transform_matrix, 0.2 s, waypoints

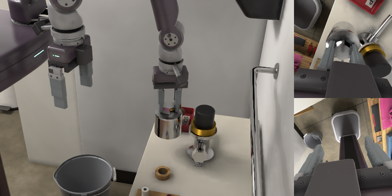R 287 13 318, 0 0 -100, 0 -100 0, 94. L 418 286 151, 0 0 -100, 88 47 0, 36. Camera 731 -605 758, -34 78 -52, 92 40 1
right matrix: 1.000 0.000 -0.003 0.287 0.000 -1.000 -0.003 0.013 -0.003 0.003 -1.000 0.318; gripper: 0.094
left matrix: -0.470 0.882 0.004 0.418 0.882 0.470 -0.003 0.286 -0.004 0.002 -1.000 0.151; gripper: 0.036

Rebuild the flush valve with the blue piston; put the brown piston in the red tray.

right matrix: 1.000 0.000 -0.001 0.287 0.000 -1.000 -0.002 0.013 -0.001 0.002 -1.000 0.318
left matrix: -0.600 0.800 0.005 0.418 0.800 0.600 -0.002 0.286 -0.004 0.003 -1.000 0.190; gripper: 0.000
